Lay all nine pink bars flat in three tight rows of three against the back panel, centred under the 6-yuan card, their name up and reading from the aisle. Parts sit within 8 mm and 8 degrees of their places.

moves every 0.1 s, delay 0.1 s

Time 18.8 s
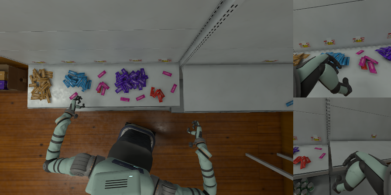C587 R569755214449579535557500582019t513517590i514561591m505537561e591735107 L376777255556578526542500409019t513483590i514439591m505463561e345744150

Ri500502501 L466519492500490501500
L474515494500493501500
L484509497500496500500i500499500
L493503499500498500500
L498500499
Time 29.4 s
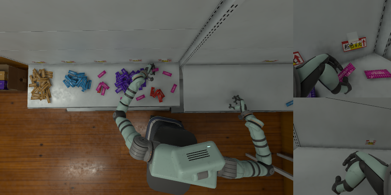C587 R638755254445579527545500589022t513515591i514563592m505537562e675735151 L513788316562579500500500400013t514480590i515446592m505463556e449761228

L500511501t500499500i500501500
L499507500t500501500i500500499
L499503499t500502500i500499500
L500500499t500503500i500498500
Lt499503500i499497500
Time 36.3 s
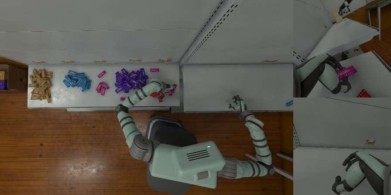C587 R638755254445579527545500589022t513515591i514563592m505537562e675734151 L541784271509596473404500471013t514479591i515445592m505462553e454756238

L502501476506516501500
L502502478505514501500t499498498i501506498
L501502481505513501500t499500499i501504499
L500501487503509500500i500503499m500501501
L500500494501504500500m500501502
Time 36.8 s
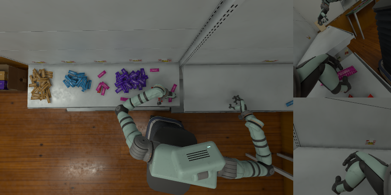C587 R639755254445579527545500589022t513515591i514563592m505537562e675735151 L541786260501598481400500496013t514479590i515445592m505462553e454756237

Lt499500499
Lm500500502
Lt500499499i501505498
hold
hold
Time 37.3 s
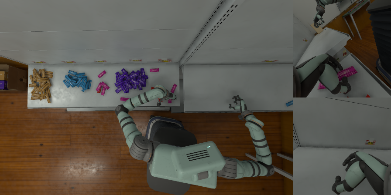C587 R639755254445579527545500589022t513515591i514563592m505537562e675735151 L542786259500598482400500500013t513480590i515446592m505463555e454757237

hold
hold
hold
L499500499
L499503499
L499508499
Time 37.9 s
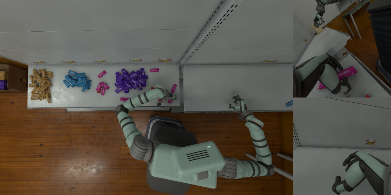C587 R639755254445579527545500589022t513515591i514563592m505537562e675735151 L541787259500598482400500500013t514480590i515446592m505463556e454757237

L499513499
L499513498
L499509499501500500500t500498500i501503499
L500504499t500499500i500501500
L500501499t500501500i500499500
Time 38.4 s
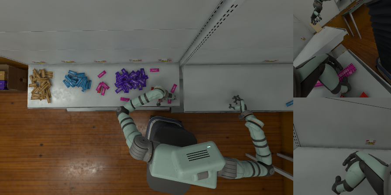C587 R639755254445579527545500589022t513515591i514563592m505537562e675735151 L541793259500599483400500500013t514480591i515446592m505463556e455760234

Lt500502500i500498500
Lt500503500i500497500
Lt499503500i499497500
Lt499504500i499495500m500500501
Lt500502500i499495500m500501503
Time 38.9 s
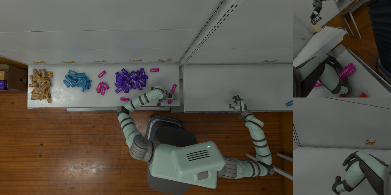C587 R639755254445579527545500589022t513515591i514563592m505537562e675735151 L541794259500599483400500500018t513483591i514443592m505463556e455760234

Lt500499500m500500505
R499498499 Lm500500505
R497498499500499500500 L499498500
R494497500500497499500 L499496500
R486496501499492498500 L499491499m500500501
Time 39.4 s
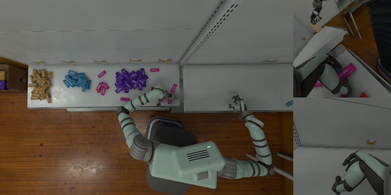C587 R637755254445579526543500590022t513515591i514563592m505537562e676734151 L541793259500599483400500499020t513483591i514438592m505463562e455760235

R478496501499487497500 L497486500499498499500t500502500i500499500
R473497502499484496500 L493483503498494499500e494495501
R471498502499483496500 L488483505497490500500e490494498
R470499502499482496500 L483484507496486500500
R469501502500482496500 L481485508495483499500
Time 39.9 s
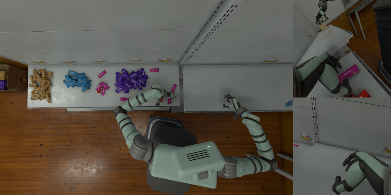C587 R625755255445583510518500598022t513515591i514563592m505537562e677731160 L538786261503598480401500488022t513485591i514437592m505463562e451757235

R469502502500482496500 L481486508495482498500
R470502502500482496500e495511530 L480486508495482498500
R470503502500482496500 L480486509495483498500
R470503502501483496500 L480487509495483498500
R470503502501483496500 L480488509495482497500
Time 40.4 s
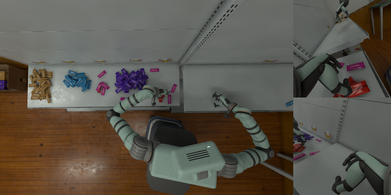C587 R606757256453588491480500598022t513515591i514563592m505537562e675735178 L526778266516595472412500452022t513485591i514437592m505463562e438750229

R470504502501482497500 L480488508496482497500
R470505502501482497500 L481488508496482497500e487495487
R470506502502483496500 L481488508496483496500
R470506502503483496500 L481489508496483496500
R470506502503482497500 L481489508496482496500
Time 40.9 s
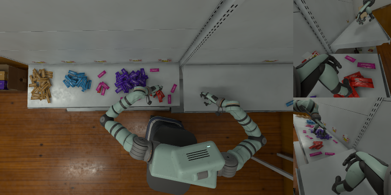C587 R590761257465591479448500585022t513515591i514563592m505537562e667741195 L516772271532591473434501425022t513485591i514437592m505463562e430746221

R470507502502482497500e478512528 L481489508497482496500
R470507501503483497500e477511527 L481489508498483496500
R470507501503483497500e477509526 L481490508498483496500
R471508502503483497500 L481490508498482495500
R471509502504483498500 L481490508498482495500
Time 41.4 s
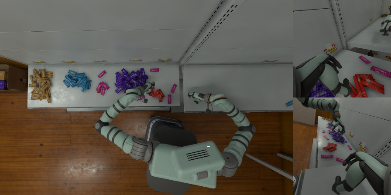C587 R575766258478594474424500565022t513515591i514563592m505537562e658745207 L506767276546587480460500408022t513485591i514437592m505463562e425743214

R470509501504482498500 L481491507498482495500e496502485
R471509501504482498500 L482491507499482495500
R471510501504483498500 L482492507499483495500
R471511501504483498500 L483494507500484495500
R470511501505483499500 L485495506500485496500
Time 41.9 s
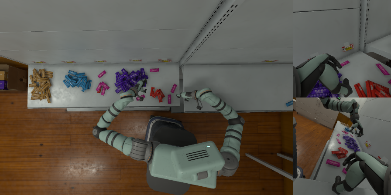C587 R557773259492597476405500532022t513515591i514563592m505537562e639748221 L495762282560580498496500400022t513485591i514437592m505463562e422743203

R471512501505483500500 L490496503500490497500
R473514501504483500500 L496497501500495499500
R476513501504485500500e470506508
R480512500504488500500e474506505
R487507500503493500500e483504503
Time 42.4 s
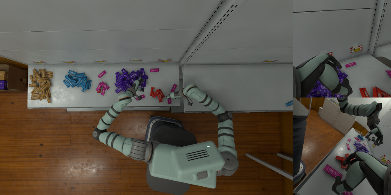C587 R542781260499598481400500502022t513515591i514563592m505537562e623751227 L492761284562579504506500400022t513485591i514437592m505463562e421744201

R495502500501497500500
R499500499
R501499499501500500500
hold
hold
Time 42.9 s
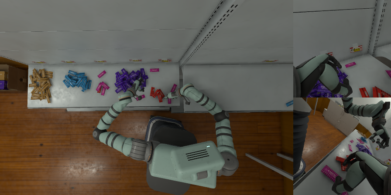C587 R541782261500599483400500500022t513515591i514563592m505537562e621751227 L492761284561579504506500400022t513485591i514437592m505463562e421744202

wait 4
R502499499
L501498499
hold
hold
hold
R500498498
hold
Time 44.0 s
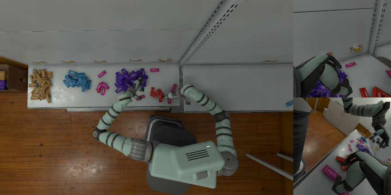C587 R541783261500599483400500500022t513515591i514563592m505537562e622751227 L492761284561579504506500400022t513485591i514437592m505463562e421744202

hold
hold
R501500499
R500503498
R499510496
R499516495500499500500
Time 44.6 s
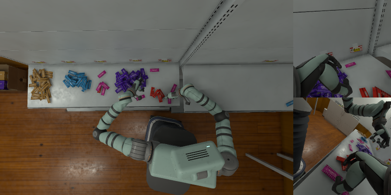C587 R541784260500599483400500500022t513515591i514563592m505537562e621753226 L492761284561579504506500400022t513485591i514437592m505463562e421744202

R500518495
R500516496t501503500i500497500
R500513497t501505500i500495500
R500508498
R501504499i500495500
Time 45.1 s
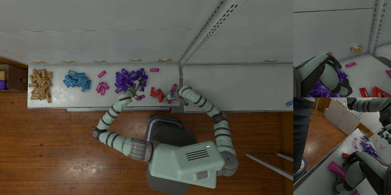C587 R540793258500598483400500499017t514519591i514560592m505537562e620757223 L492761284561579504506500400022t513485591i514437592m505463562e421744202

R501501499t500502500i501495500
Rt500502500i501495500
Rt500501500i500499500
Ri500499499
Rt500503499i500497498m500500498
Rt500502500m500500497
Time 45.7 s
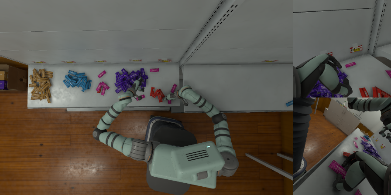C587 R541794258500599483400500499012t514521590i514556591m505537562e620757223 L493761284561579504506500400022t513485591i514437592m505463562e422744202

Rt500502500i501496499
Rt500502500m500500497
R500499499
R500497499m500500498
R501491499
